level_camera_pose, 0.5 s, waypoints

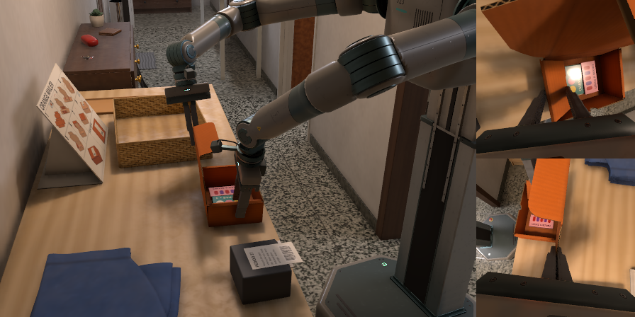R -126 651 1397, 15 93 -34, -98 10 -15, 2. L 4 736 1178, -14 96 26, -12 -28 95, 51. Base. Camera 788, 0 45 89, 100 0 0
R469663599515593466402510485002 L501684544486596526488472595051 B500500500

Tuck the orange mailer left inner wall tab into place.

R469663599515593466402510485000 L500690543493600500484498599038
